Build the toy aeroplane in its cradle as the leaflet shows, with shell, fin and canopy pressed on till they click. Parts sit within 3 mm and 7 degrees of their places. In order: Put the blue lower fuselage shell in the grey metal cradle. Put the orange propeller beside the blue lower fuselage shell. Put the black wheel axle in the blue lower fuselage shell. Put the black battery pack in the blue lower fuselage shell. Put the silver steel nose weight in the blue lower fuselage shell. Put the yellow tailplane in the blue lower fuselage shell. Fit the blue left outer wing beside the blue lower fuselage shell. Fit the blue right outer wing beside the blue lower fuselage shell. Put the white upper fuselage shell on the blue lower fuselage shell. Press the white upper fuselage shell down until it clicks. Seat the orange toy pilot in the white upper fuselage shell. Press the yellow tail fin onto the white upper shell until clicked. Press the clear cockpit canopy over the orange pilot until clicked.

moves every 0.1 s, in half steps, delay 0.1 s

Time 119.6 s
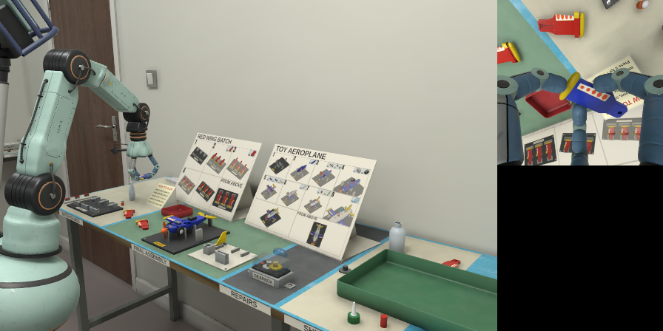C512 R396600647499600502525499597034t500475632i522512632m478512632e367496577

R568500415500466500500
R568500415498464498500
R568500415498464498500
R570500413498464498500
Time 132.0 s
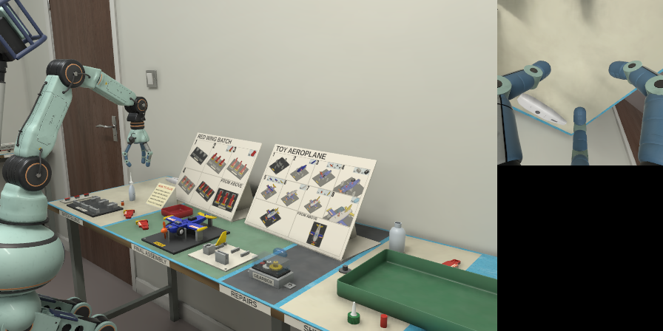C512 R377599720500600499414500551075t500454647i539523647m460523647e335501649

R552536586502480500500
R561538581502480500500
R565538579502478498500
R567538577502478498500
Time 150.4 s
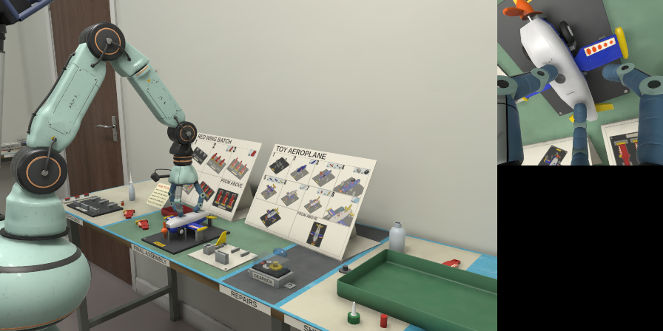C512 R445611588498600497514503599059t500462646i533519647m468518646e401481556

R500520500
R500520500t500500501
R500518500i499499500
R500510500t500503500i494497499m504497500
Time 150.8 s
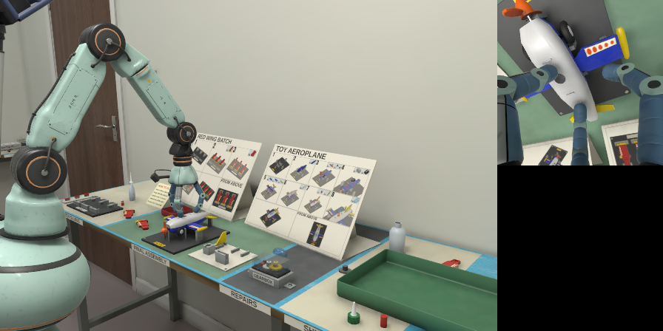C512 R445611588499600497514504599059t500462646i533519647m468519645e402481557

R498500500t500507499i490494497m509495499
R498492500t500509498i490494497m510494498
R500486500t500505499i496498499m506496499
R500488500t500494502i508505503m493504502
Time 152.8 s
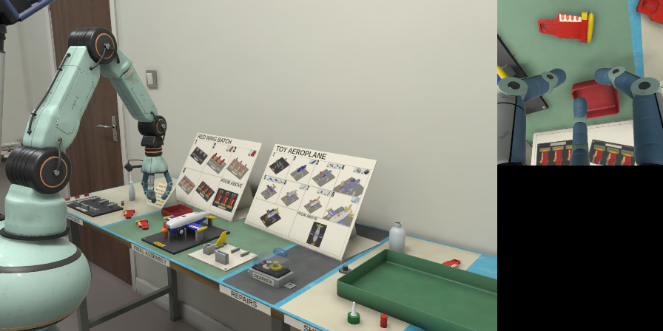C512 R413610622499600498503502600036t500474646i523513646m478513646e391482568

R429508579502492500500t500500501i500500501m499501500
R429508577502494502500
R431508575502494502500
R431508575502492500500
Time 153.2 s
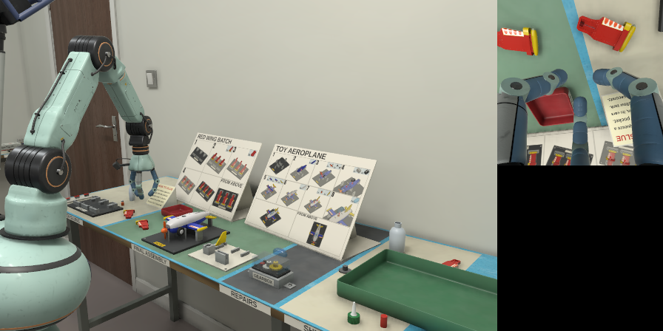C512 R397611639499600498498502600036t500474647i523513647m478513646e386487578

R431508577502492500500t500500499
R429508577502494500500
R429508577502492500500
R431508575502492500500
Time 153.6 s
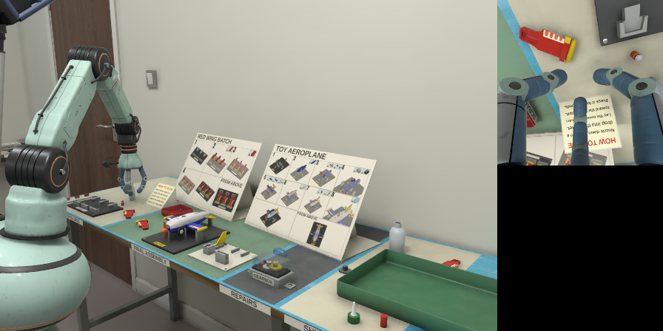C512 R381613656500600498492502600036t500474646i523513647m478513646e380494588

R437512569502494502500
R447520558502494502500
R470528535
R487530513
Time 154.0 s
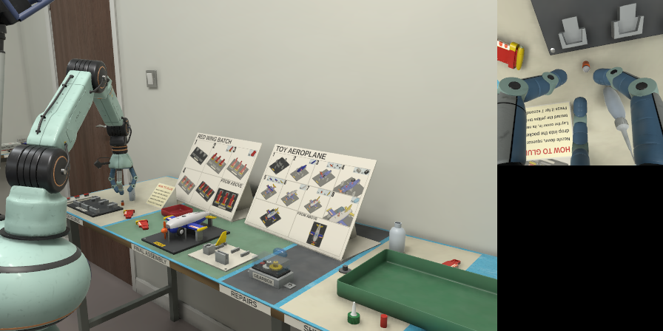C512 R368616670500600499487501599036t500474646i523513647m478513646e373503598

R498518502
R500506500502500500500
hold
hold
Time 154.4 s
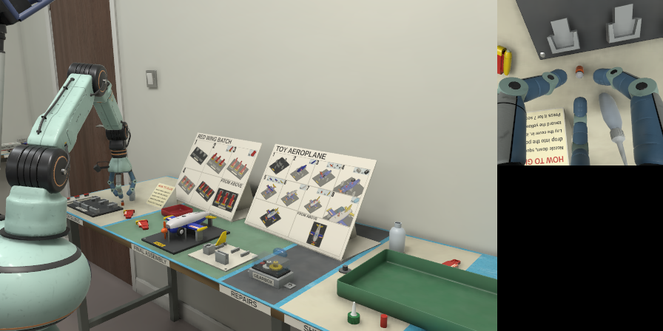C512 R368620670500600500487500599036t500474646i523513647m478513646e373506600

Rt500504500i495497499m503498500
hold
Rt500504500m503498500
Rt500500501i499500500m500499500
Rt500503499i495498498m504497498
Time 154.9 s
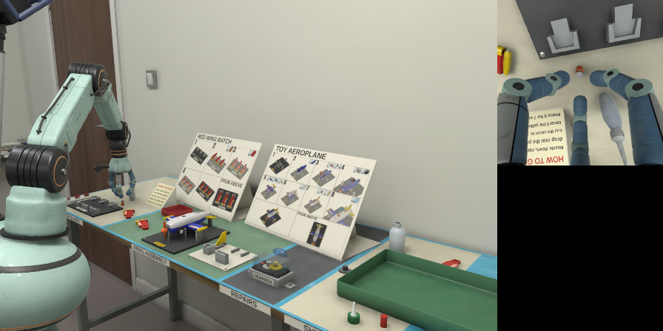C512 R368620670500600500487500599028t500478646i518510646m480511646e373506600

Rt500502500i499500500m502499500
Rt500503499i497498499m503498499
Rt500503499i497498499m504498499
R500502500t500501500i500499500m501500500
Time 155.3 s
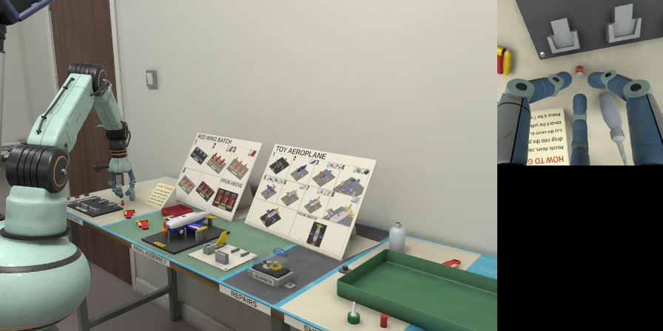C512 R368620670500600500487500599022t500480646i516509645m483510645e373506600

R500514498t500503499i497498499m503498499
R500528496t500498501i503502502m498501502
R500534498t500498501
R500530500502500498500
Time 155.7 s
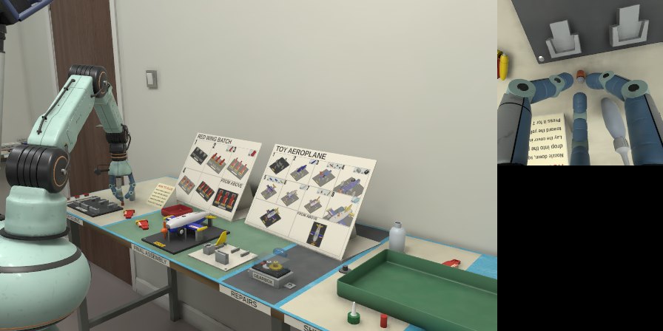C512 R368624670500600500487500599020t500481646i515509646m484509646e373507601

R500520500
hold
hold
Rt500505500i495497500m505497500
hold
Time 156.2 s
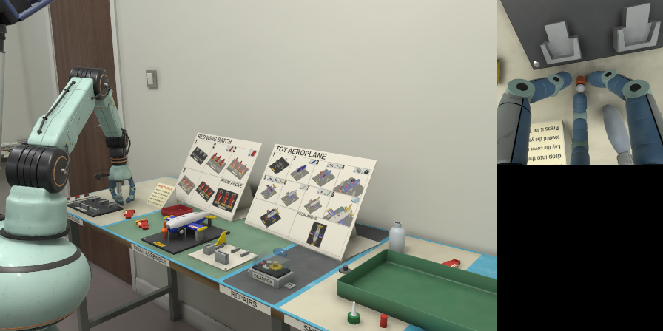C512 R368627670501600500487500599024t500480647i517510647m483510647e372509602

Rt500505500i495497500m505497500
Rt500505500i495497500m505497500
Rt500505500i495497500m505497500
Rt500505500i495497499m505497499
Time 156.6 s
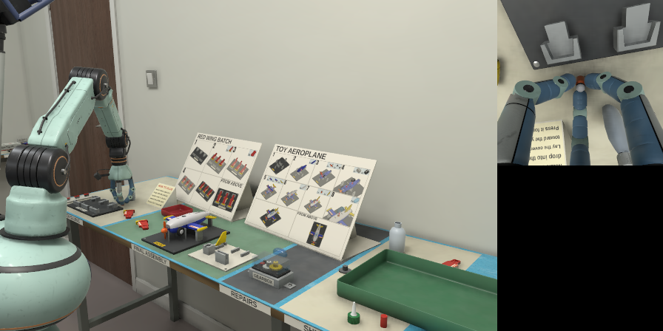C512 R368627670501600500487500599011t500486647i512507647m488507647e372509602

Rt500501499i497498498m503498498
Rt500504497i493496495m507496495
R500498500i493496496m507496496
R500490500i494497497m506497497
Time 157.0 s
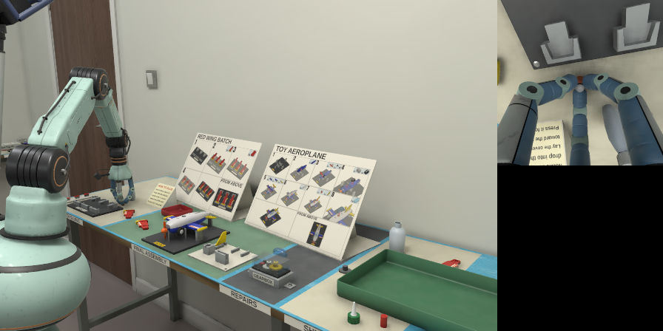C512 R368627670501600500487500599007t500488646i510506647m490505647e372509602

R500482500
R500478500
R500474500
R500474500
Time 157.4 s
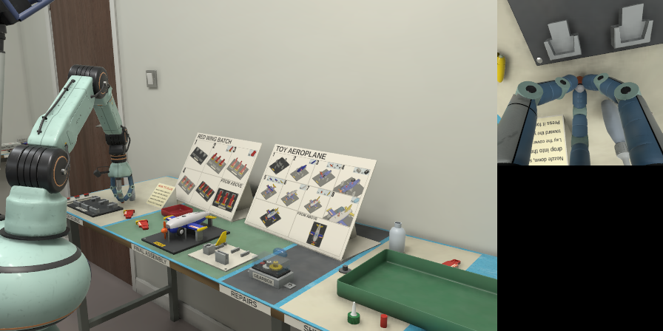C512 R368624670501600500487500599007t500488646i510506647m490505647e372507601

R500476500
R500486500
hold
hold
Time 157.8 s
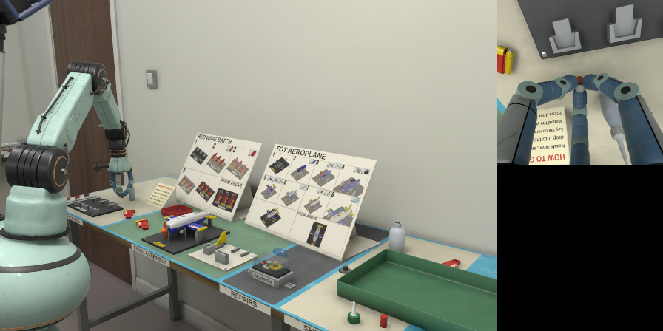C512 R368619670501600500487500599007t500488646i510506647m490505647e372505599

R508488490
R519474477500504500500
R536474458500516500500
R551484440498526500500
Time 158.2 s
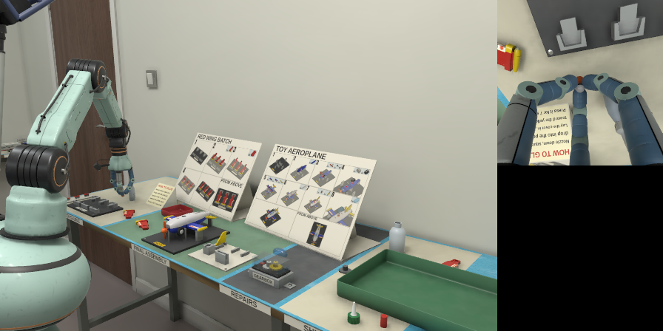C512 R370616668501600501489499599007t500488646i510506647m490505647e373502597

R563488429498532500500
R569486421500532500500
R572486417500532500500
R572488415498532500500
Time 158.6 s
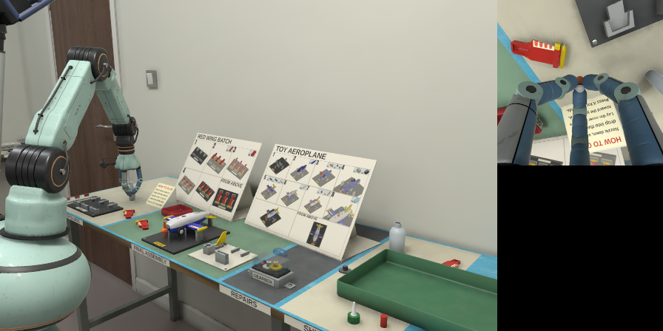C512 R383613653500600501511499599007t500488646i510506647m490505647e380493587

R572488415498532500500
R570488419498532500500
R572488417498532500500
R572488417498530500500
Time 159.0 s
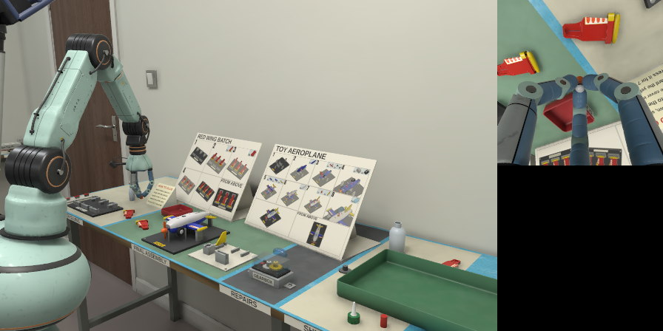C512 R398610635500600500534500594007t500488646i510506647m490505647e385485575

R570488417498530500500
R570488419500532498500
R572488419500532498500
R572486417498532500500
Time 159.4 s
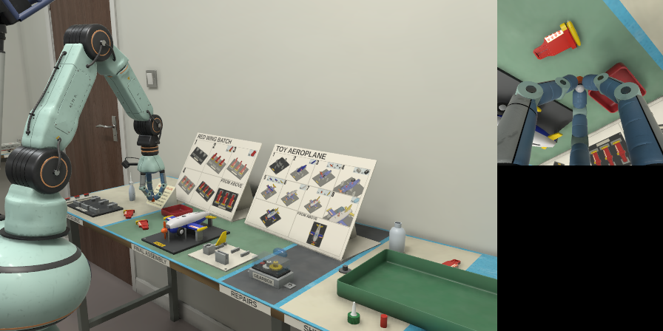C512 R416607615500600501558499581007t500488646i510506647m490505647e390479561

R572486417498532500500
R570488419498530498500
R572488419498530498500i495496497
R569490421498530500500
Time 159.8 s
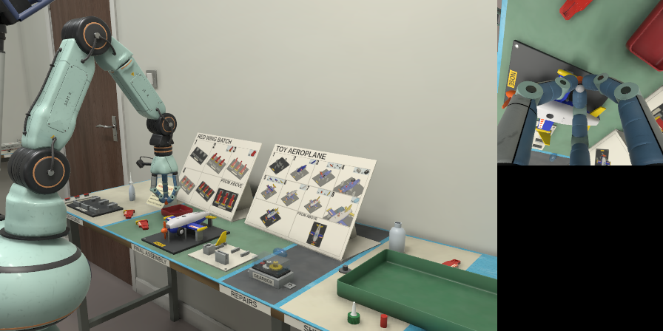C512 R430605599500600501574500567007t500488646i510506647m490505647e392477555

R563494427498530500500
R555502438498526498500
R536518462498514498500
R515528485
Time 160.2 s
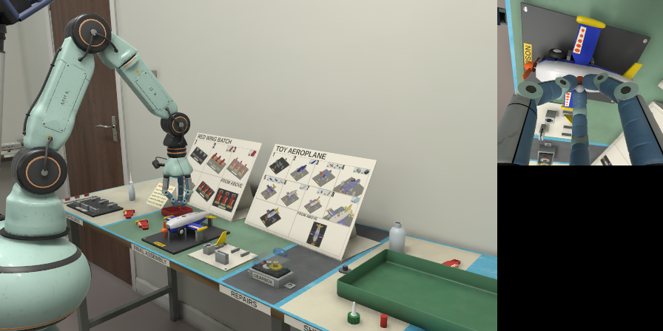C512 R445604582500600501587500549007t500488646i510505647m490505647e396477550

R504520496
hold
hold
hold
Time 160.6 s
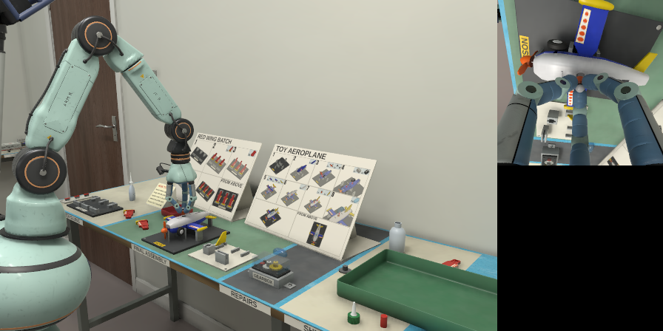C512 R446608581500600500587500549007t500488646i510505647m490505647e398478551

R500502502500498500500
R500504504500496500500
R500504504
R500504502
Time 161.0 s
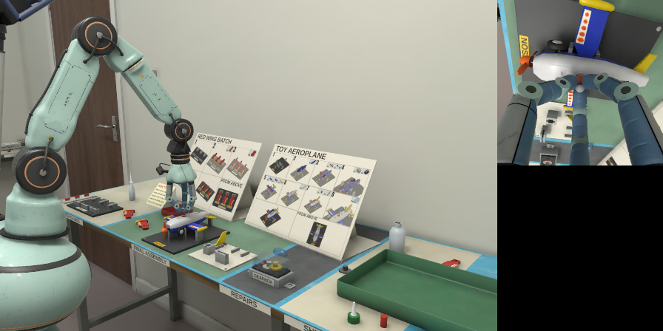C512 R446608581500600500587500550007t500488646i510505647m490505647e398478551

R500504500
R500506500
R500510500
R500512500
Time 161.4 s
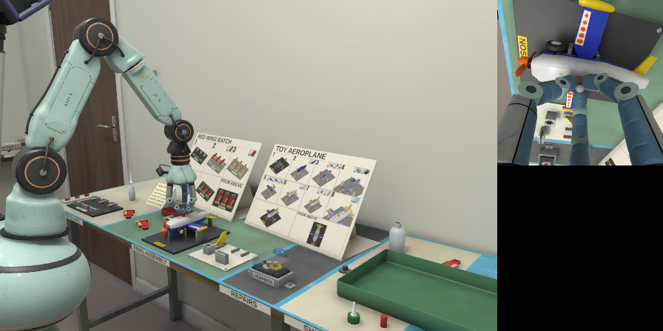C512 R446609581500600500587500550007t500488646i510505647m490505647e399478552

R500508500
R500504500
hold
hold
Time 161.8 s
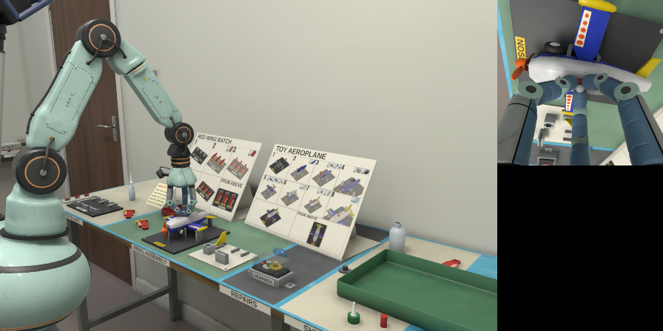C512 R446611581500600500587500550007t500488646i510505647m490505647e400479553

Rt500503499i496497498m504498498
Rt500501499i499499499m501499499
Rt500499500i501501500m499501500
Rt500497500i503502500m497502500
Rt500495500i505503500m496503500
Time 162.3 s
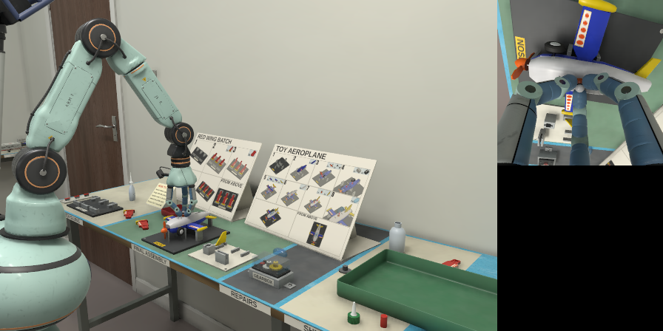C512 R446611581500600500587500550009t500487646i511506647m489505647e400479553

Rt500493500i507504500m493504500
Rt500495500i505503500m495503500
hold
hold
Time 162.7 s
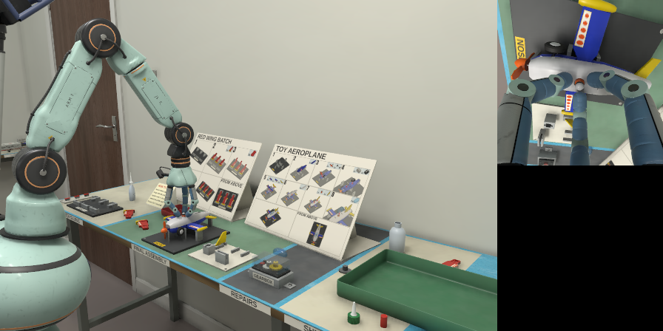C512 R446611581500600500587500550022t500481646i517509646m484509647e400479553

hold
R502480498
R506464496500502500500t500494500i505503500m495503500
R519472487500516500500
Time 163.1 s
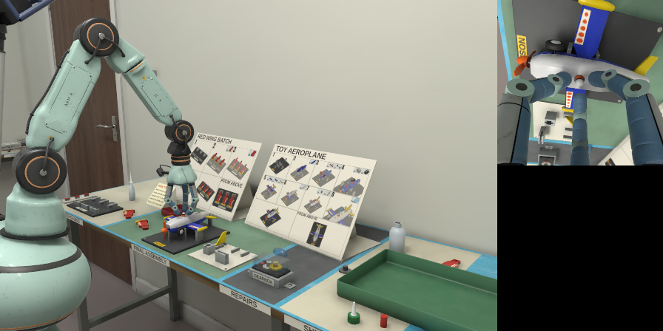C512 R446608581500600500587500550024t500480646i518510647m483510647e399478552

R533490477500532500500
R545502470500548500500
R547506468500560500500m499501500
R552506466500566500500
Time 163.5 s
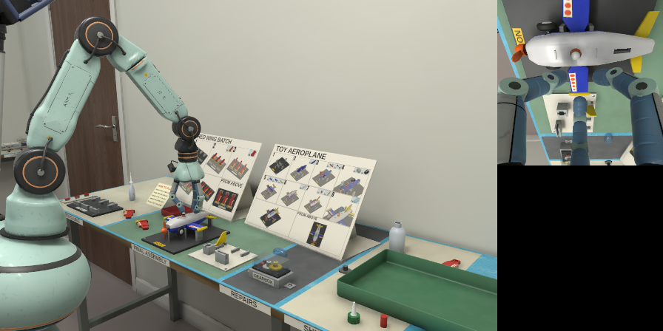C512 R454606576500600500597500524035t500474646i522513647m478512647e400478550

R556506462500566500500
R558506460500564500500
R556508462500566500500
R552508466500566500500
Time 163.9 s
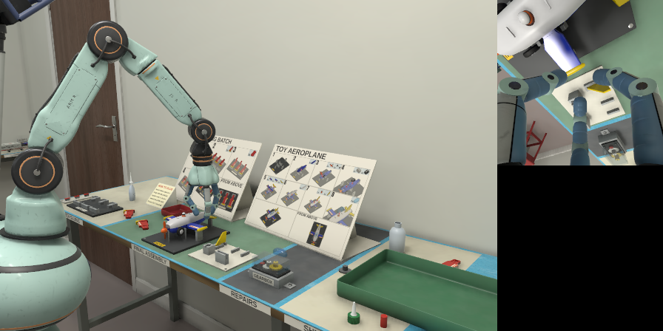C512 R466607568499600500597501474036t500474646i522513647m478513647e407481549

R547508470500562498500
R541512472498550498500
R533516475498536500500
R523524485500518500500
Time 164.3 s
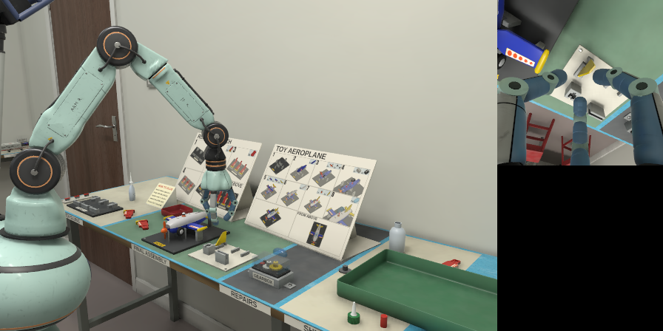C512 R476610561500600500577500436036t500474646i522513647m478513647e415485547

R510530492
R504520498500500498500
R500508500
hold
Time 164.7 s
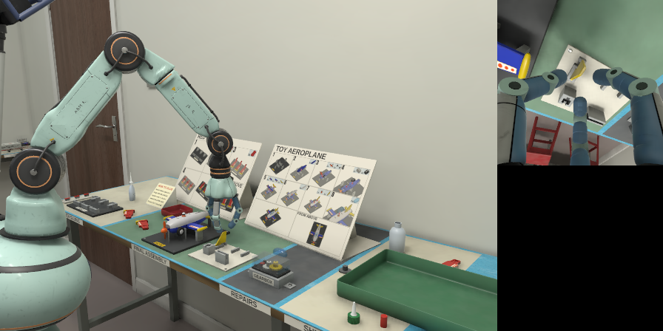C512 R478615560500600500574500432036t500474646i522513647m478513647e419489547

hold
R502510502
R504520504
R504526502
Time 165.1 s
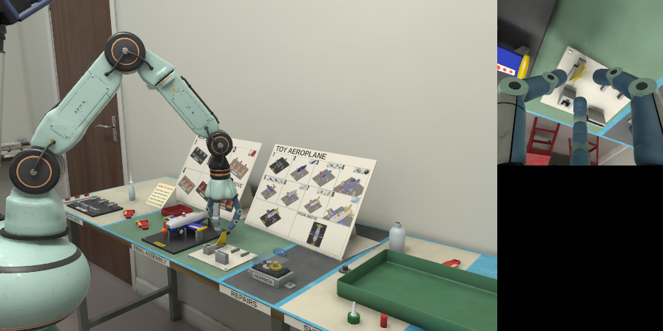C512 R478616560500600500574500433036t500474646i522513647m478513647e420489547

R500526500
R500526500
R500526500
R500516500
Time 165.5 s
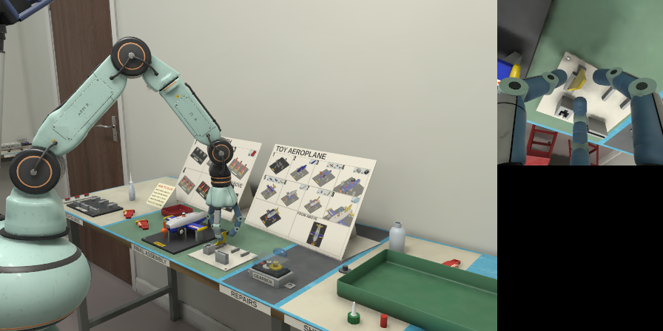C512 R478622560500600500574500433036t500474646i522513647m478513647e423492548

hold
hold
R500500500t500504500i496498500m505497500
hold
Rt500504500i496498500
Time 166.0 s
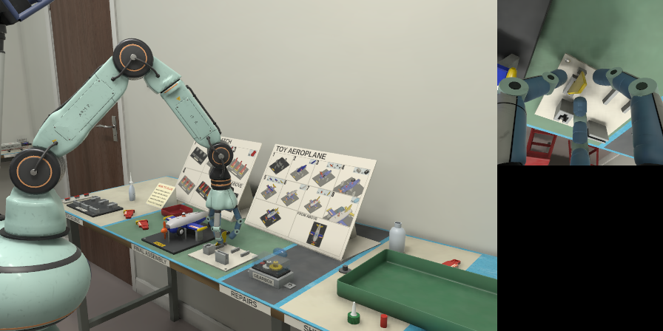C512 R478623560500600500574500433034t500475646i522512647m478512647e424493549

Rt500504500i496498500m505497500
Rt500504500i496498500m505497500
Rt500504500i496497500m505497500
Rt500504500i495497500m505497500
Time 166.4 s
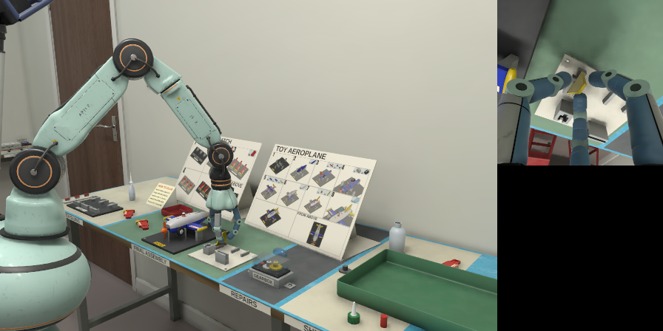C512 R478623560500600500574500433022t500481646i517510647m485509647e424493549

Rt500504500i495497500m505497500
Rt500504501i495497500m505497500
Rt500504501i495497500m505497500
Rt500505500i495497500m505497500
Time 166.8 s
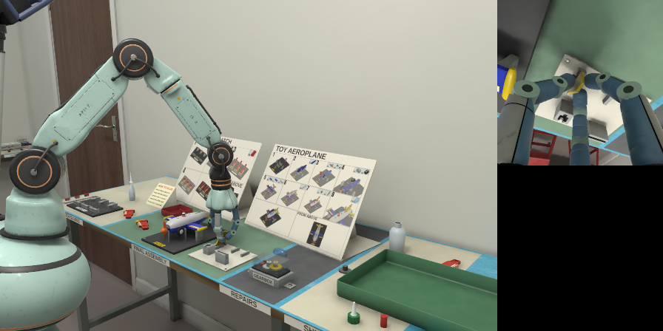C512 R478623560500600500574500433010t500485647i512506647m490506647e424493549

Rt500502499i495497499m503498499
Rt500501499i494497499m501499499
Rt500505497i496497497m506496496
Rt500509496i493496495m510494494
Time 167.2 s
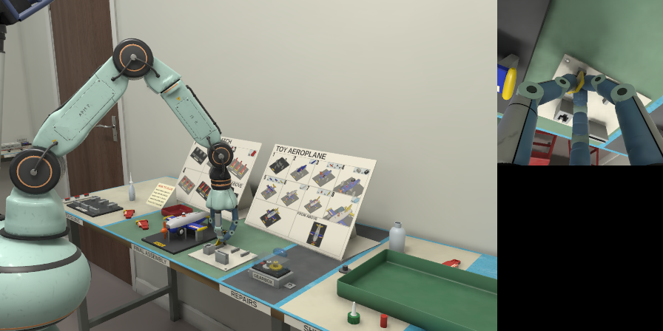C512 R478623560500600500574500433004t500487647i507504647m493505648e424493549

Rt500512495i491494493m513492492
hold
R500492500m511492493
R500482500t500509496i491493494
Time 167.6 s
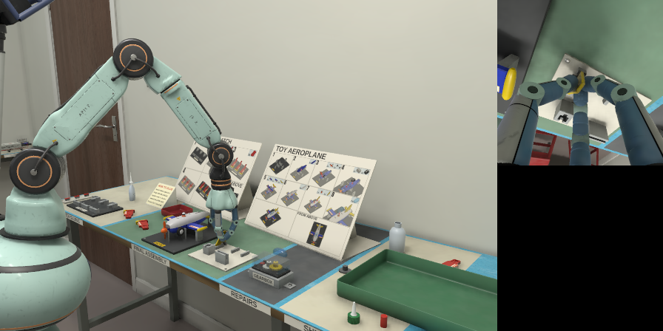C512 R478623560500600500574500433001t500489647i507504646m494504647e424493549

R500474500
R500472500
R500474500
R500478500
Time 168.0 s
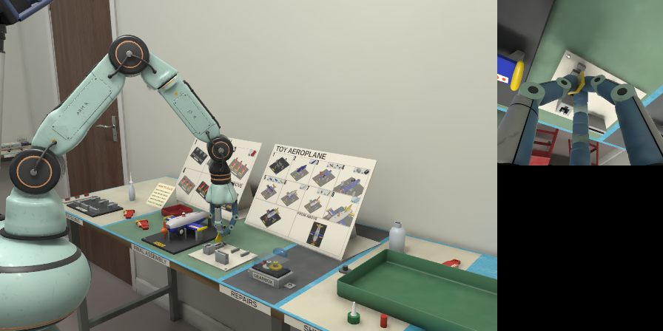C512 R478618560500600500574500433001t500489647i507504646m494504647e421491548

R500486500
hold
hold
hold
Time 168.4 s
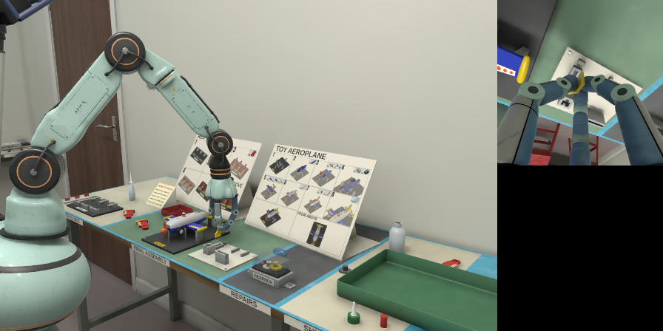C512 R478615560500600500574500432001t500489647i507504646m494504647e420489547

R496490510t500510495m510491493
R487478523
R476474543500500502500
R467474559500498504500
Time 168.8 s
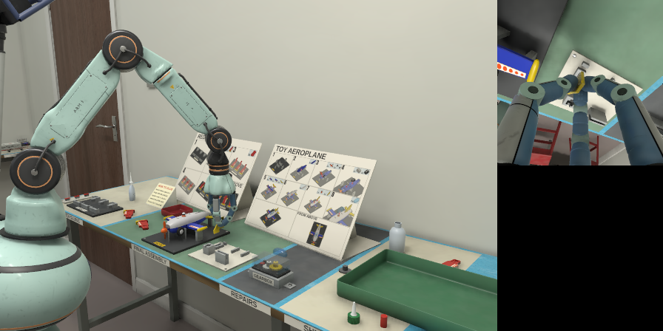C512 R476612565500600500574500433001t500489647i507504646m494504647e416487549

R461472572502498504500
R458470580502500504500
R456470580502500506500
R456472580
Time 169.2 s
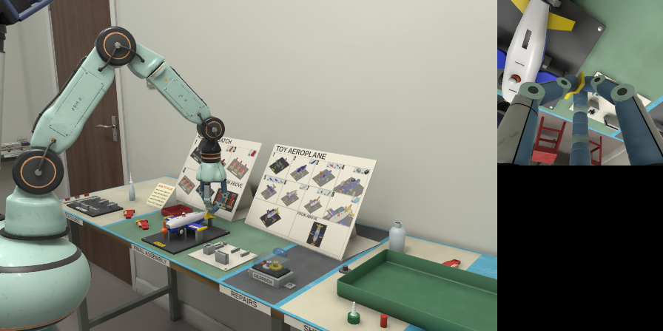C512 R468606580497600500574502433001t500489647i507504646m494504647e411485552

R461480572502500504500
R467492559504500504500
R482510535
R493524514
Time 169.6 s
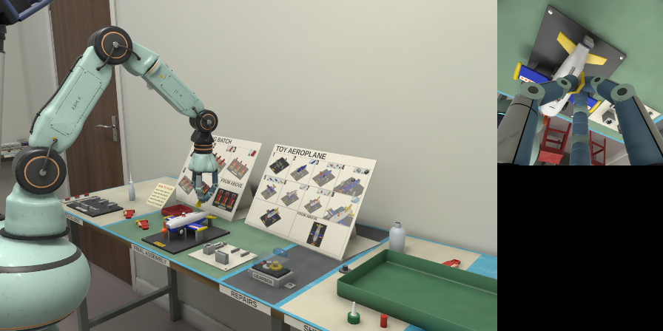C512 R460603594495600502574505433001t500489647i507504646m494504647e407484556

R498518504
R500506500
hold
Ri492493495m509490494
R500502500
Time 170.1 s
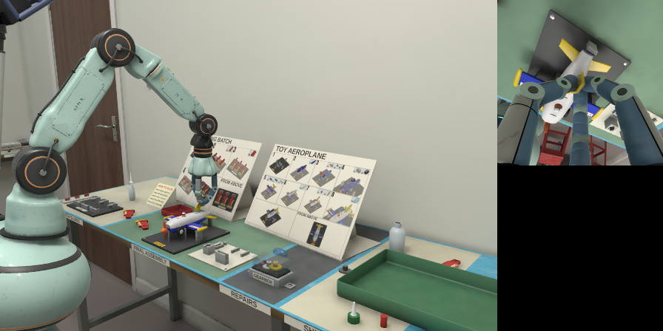C512 R459606595494600502574506433001t500489647i507504646m494504647e408485558

R500508500i490494493m512493492
R500514500
R500516500
R500514500498500500500
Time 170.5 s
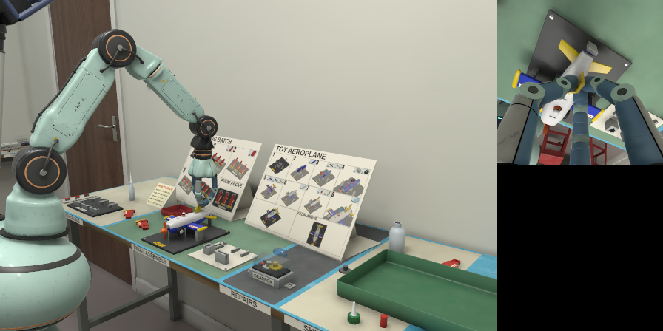C512 R459607595494600502574506433001t500489647i507504646m495504647e409486558

hold
R500504500
Rm510492494
hold
